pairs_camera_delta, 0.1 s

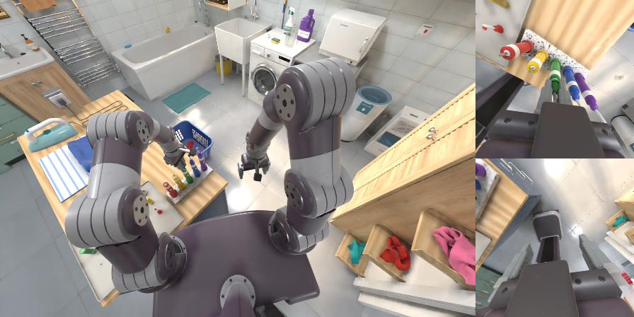R 64 61 700, 0 54 84, 98 -17 11, 94. L -275 36 799, 0 55 83, 34 -78 52, 15. Base. Camera 892, 0 -54 -84

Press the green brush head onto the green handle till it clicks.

R: position x=+0 y=+0 z=+0 rotation rx=-0.1 ry=+0.0 rz=+0.0 | L: position x=+0 y=+8 z=+12 rotation rx=+0.1 ry=+0.0 rz=+0.0 grip=-15 | base forward=+0 left=+0 turn_left=+0.0
